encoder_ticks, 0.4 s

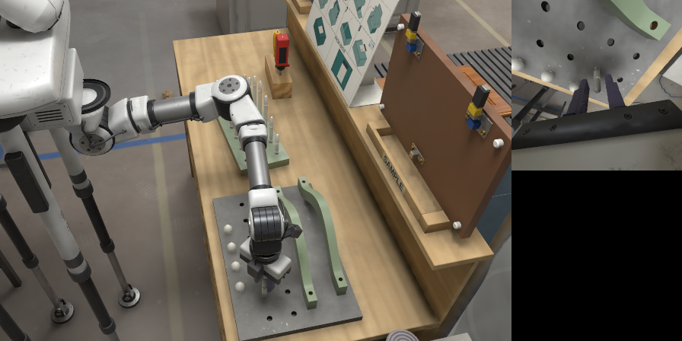R joints 1 102 98 97 79 81 46, 593 -397 89, 0 0 -100, 62 -79 0, 28. Torso joints 632. Camera 448 -966 1079, 15 68 -72, 98 -21 0
2056,3206,3159,3146,2948,2975,2573,28,632

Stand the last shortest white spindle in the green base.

2058,3195,3171,3148,2961,2963,2571,0,632
